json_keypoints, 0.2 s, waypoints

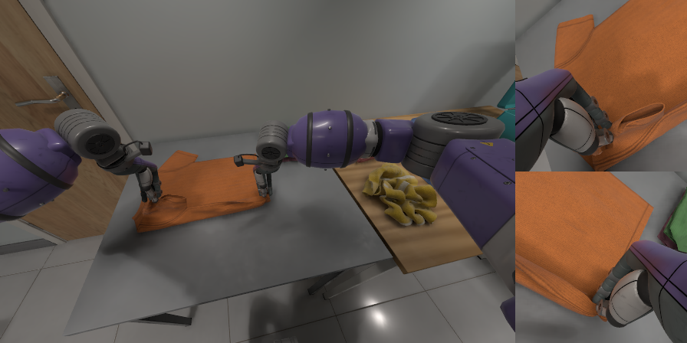R 487 -95 829, -41 0 -91, 91 0 -41, 0, tips 11 47 121, 18 54 125, 4 56 125, -12 50 122. L 497 210 885, -41 0 -91, -91 0 41, 0, tips 17 -41 123, 22 -55 127, 5 -50 124, -12 -47 122. Base. Head -11 47. Camera 174 -16 1282, 67 -14 -73, -20 -98 0
{"right": {"points": [535.7, -95.2, 938.2, 477.5, -95.1, 832.8, 495.8, -95.1, 824.6], "thumb": [10.6, 46.7, 120.8], "index": [17.8, 54.0, 125.1], "middle": [4.1, 56.2, 125.3], "ring": [-12.1, 49.7, 121.7]}, "left": {"points": [546.0, 209.8, 994.0, 487.8, 210.3, 888.6, 506.1, 210.4, 880.4], "thumb": [17.4, -41.5, 123.5], "index": [22.5, -55.0, 126.8], "middle": [5.3, -49.6, 123.9], "ring": [-12.1, -47.4, 121.7]}, "base": [0.0, 0.0, 0.000], "head": [-0.199, 0.821]}

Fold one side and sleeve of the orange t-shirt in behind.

{"right": {"points": [544.3, -95.9, 938.5, 484.4, -95.5, 834.1, 502.5, -95.5, 825.6], "thumb": [19.0, 67.7, 109.9], "index": [19.9, 35.9, 116.8], "middle": [4.9, 45.9, 120.4], "ring": [-12.1, 50.1, 121.7]}, "left": {"points": [563.3, 210.2, 993.6, 504.0, 210.0, 888.8, 522.1, 210.0, 880.4], "thumb": [19.0, -70.0, 109.2], "index": [18.9, -32.1, 116.4], "middle": [4.7, -43.8, 120.4], "ring": [-12.1, -48.0, 121.7]}, "head": [-0.197, 0.821]}
